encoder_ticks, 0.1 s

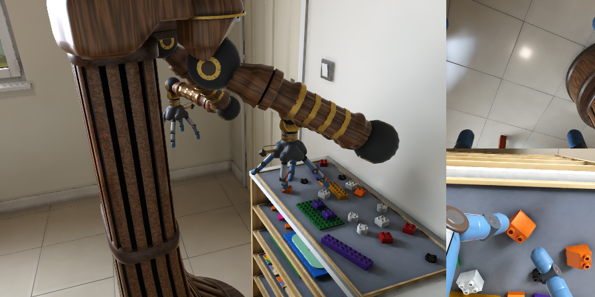R joints 33 64 -110 119 58 -87 51, 462 -11 53, 0 -1 -100, 76 65 0, 44, tips 0 -32 179, 141 0 162, 0 32 179, -145 0 158. L joints 10 43 92 104 -44 -99 38, 251 731 14, 0 0 -100, 86 -50 0, 195, tips 0 110 179, 110 0 179, 0 -110 179, -110 0 179. Torso joints 417. Base. Camera -238 -1031 767, 36 83 -42, 91 -41 -4
2422,2776,795,3397,2702,1062,2628,44,0,-32,179,141,0,162,0,32,179,-145,0,158,2165,2541,3100,3231,1547,927,2480,195,0,110,179,110,0,179,0,-110,179,-110,0,179,417,0,0,2048

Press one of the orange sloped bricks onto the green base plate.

2422,2775,794,3397,2702,1062,2628,44,0,-31,179,145,0,158,0,32,179,-146,0,158,2165,2542,3100,3230,1547,927,2480,195,0,110,179,110,0,179,0,-110,179,-110,0,179,417,0,0,2048
